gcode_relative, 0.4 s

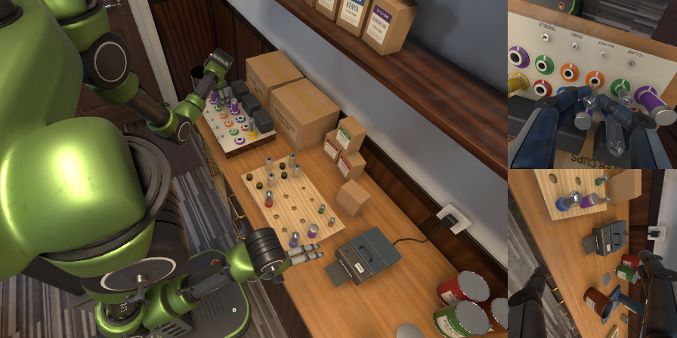R 362 -247 207, 68 -7 -73, 73 -8 68, 126, tips 0 -75 146, 12 74 147, -12 74 147. L 459 567 149, 2 -10 -99, -19 98 -10, 8, tips 0 14 144, 12 -10 146, -12 -12 145. Base. Camera 160 -416 996, 25 53 -81, 90 -44 -2

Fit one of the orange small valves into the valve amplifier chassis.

T2 G91 G1 X0.3 Y-0.3 Z-9.0 A0.0 B0.0 C0.0 S0.0
T2 M100 (thumb) 0.0 8.0 5.6
T2 M100 (index) 0.0 -6.5 4.4
T2 M100 (middle) 0.0 -6.4 3.9
